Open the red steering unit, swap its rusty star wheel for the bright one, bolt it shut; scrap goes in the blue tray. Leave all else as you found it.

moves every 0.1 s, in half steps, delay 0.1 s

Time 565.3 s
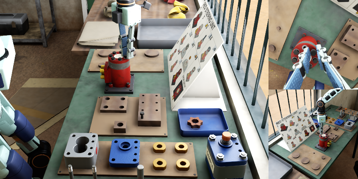C532 R490640537500600500581500441019e426514512

R493500502500382500500
R494500500500396500489
R499500499500482500500
R503502500500572500500
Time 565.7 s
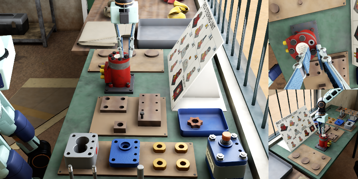C532 R489640537500600500600500507014e427514508

R507500501500612500500
R508500500500620500500
R510500498501620499500
R508500497501622499495
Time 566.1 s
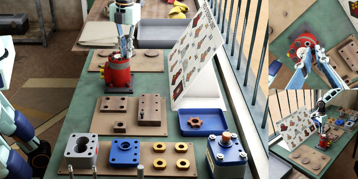C532 R490640537499600500578501438012e425514513

R508500497499620499500
R507500496499620499500
R505500494499620499500
R505500494499614499500
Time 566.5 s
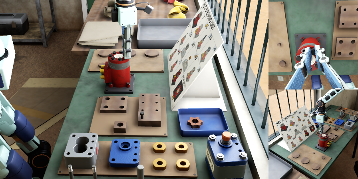C532 R490640536499600500501500400012e424514519

R504500496499572499500
R506500497499528499500
hold
hold
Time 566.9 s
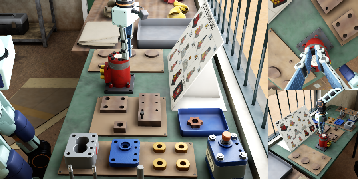C532 R490640535499600500458500409012e423514522

R506500500501450499510
R507500504501400499507
R504500504500384497500
R499500507499382499500
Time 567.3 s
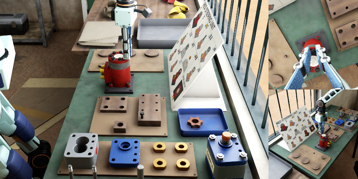C532 R491640536500600500506500400019e424514518

R497498506500384500500
R497500506500382500500
R494500503500380500500
R494500503500382500500
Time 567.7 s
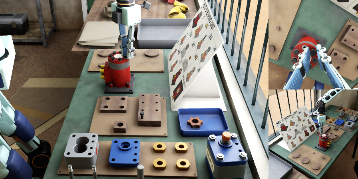C532 R490640537500600500581500442019e426514512

R494500500500382500500
R493500499501398501489
R497500500501482501500
R504500501500570500500
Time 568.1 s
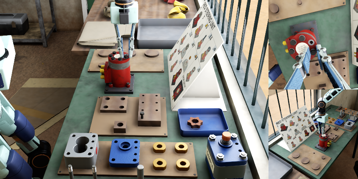C532 R489640537500600500599500513016e427514507

R507500501500612500500
R508500500500622500500
R510500498500620500495
R508500497499622499500
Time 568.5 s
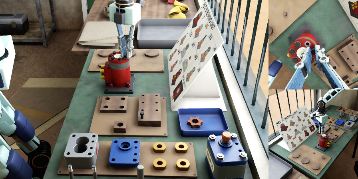C532 R490640537499600500578501437012e425514513

R507500496499620499500
R507500496499620499500e490500537
R505500494500622500500e490502537
R504500493499614499500
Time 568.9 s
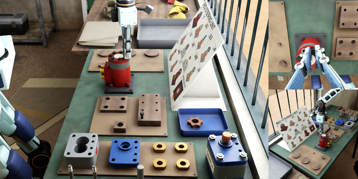C532 R490640535499600501489500401012e424514520

R504500496499570499500
R506500497499516499510
R506500500499456499507
R503500506500408500500
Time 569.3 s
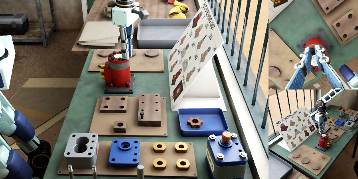C532 R491640535500600500465500406019e423514522

R500500506501386499500
R500500506501380499500
R497500506500382500500
R496498507500382500500
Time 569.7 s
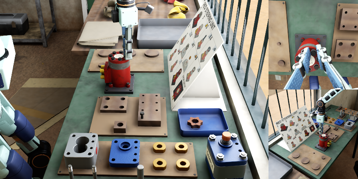C532 R491640536500600500557500418019e425514515

R493500504500380500500
R493500502500382500500
R494500500500382500500
R494500500500398500489
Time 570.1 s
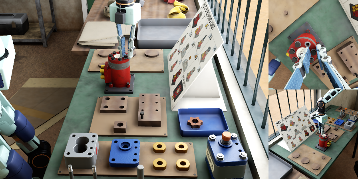C532 R489640537500600500599500483019e426514509

R499500499500484500500
R503500500500570500500
R508500500500612500500
R510500498500620500500
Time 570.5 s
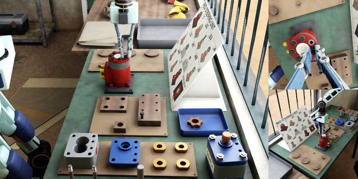C532 R489640537499600500597500477012e426514511

R508500497500620500495
R507500496499622499500
R507500496499618499500
R505500494499618499500
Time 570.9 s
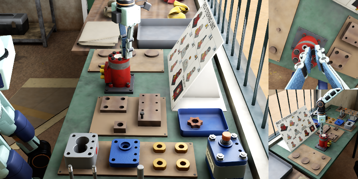C532 R490640536499600500533500406012e424514517

R504500493499622499500
R504500493499610499500
R504500496500570500500
R504500498499516499510
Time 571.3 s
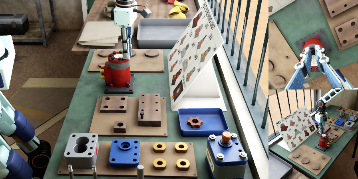C532 R490640535500600500463500407012e423514522

R504500501499456499507
R504500504500406500500
R502500504500384500500
R497500506501382499500
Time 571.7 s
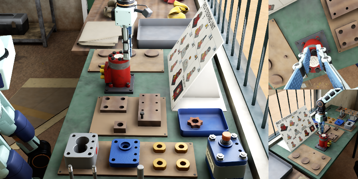C532 R491640536500600500505500400019e424514518

R496500507501380499500
R497498506500382500500
R496500504500382500500
R494500503500382500500
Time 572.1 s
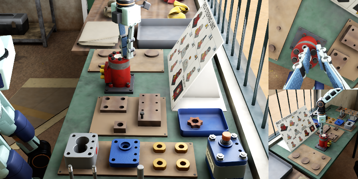C532 R490640537500600500587500450019e426514512

R492500500500380500500
R493500499500398500489
R499500499500482500500
R504500501500570500500
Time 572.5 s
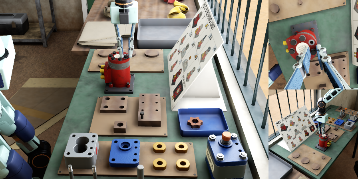C532 R489640537500600500600500507013e426514508

R507500501500612500500
R508500500500620500500
R510500498500620500495
R508500497500620500500
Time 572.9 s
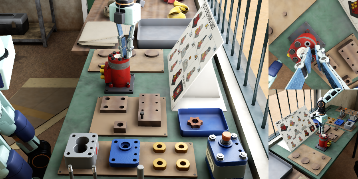C532 R490640537499600500571501429012e425514514

R508500497499620499500
R507500496499620499500
R505500494499620499500
R505500494499612499500
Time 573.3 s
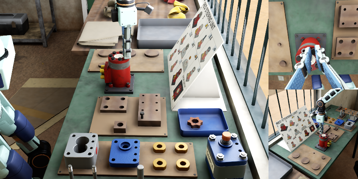C532 R490640536499600500500500400012e424514519

R504500496499572499500
R506500497499528499500
hold
hold
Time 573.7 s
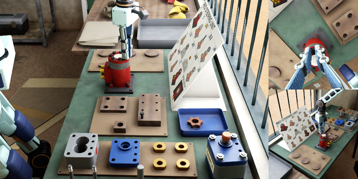C532 R490640535499600500459500409012e423514522

R506500500500452497510
R507500504500402497507
R503500506500382500500
R499500507500380500500
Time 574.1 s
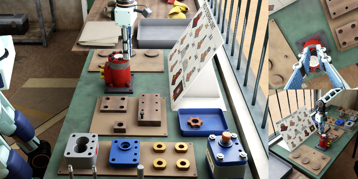C532 R491640536500600500516500401019e424514518

R497500506500382500500
R496500504500380500500
R494500503500382500500
R494500503500382500500
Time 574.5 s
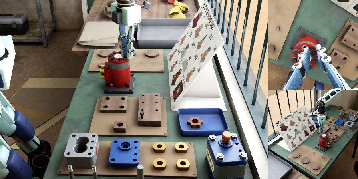C532 R490640537500600500587500451019e426514512

R493498502501382499500
R494500500500398500489
R499500499500480500500
R504500501501572501500
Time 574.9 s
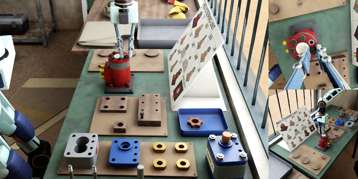C532 R489640537500600500599500513015e426514507

R508502500500612500500
R508502500500618500500
R510500498500620500495
R508500497500620500500
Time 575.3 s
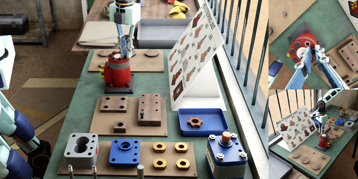C532 R490640537499600500578501438012e425514513

R507500496499622499500
R507500496499622499500
R505500494499622499500
R505500494499612499500e488502536
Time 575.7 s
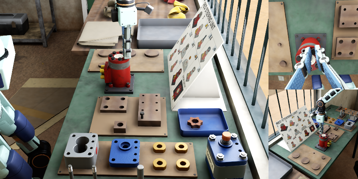C532 R490640536499600501499501400012e424514519

R504500496499568499500
R506500497499518499510
R506500500499456499507
R506500503500408497500
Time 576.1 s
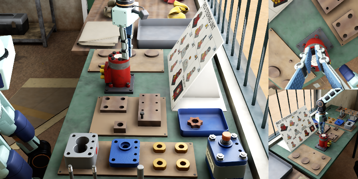C532 R491640535500600500466500406016e423514521

R500500506501386499500
R499500507500382500500
R499500507499384499500
R497500506500380500500
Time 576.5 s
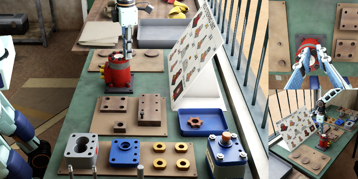C532 R491640536500600500547500412019e425514516

R494498503500382500500
R493500502500382500500
R493500502500380500500
R494500500500398500489
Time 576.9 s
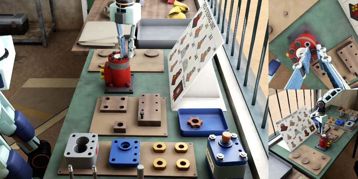C532 R489640537500600500600500494019e426514509

R499500499500482500500
R503502500500570500500
R508500500500612500500
R508500500500620500500
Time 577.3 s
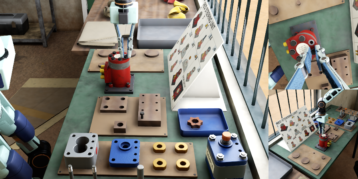C532 R489640537500600500597500477012e426514511

R508500497500620500495
R508500497500622500500
R507500496499620499500
R505500494499618499500
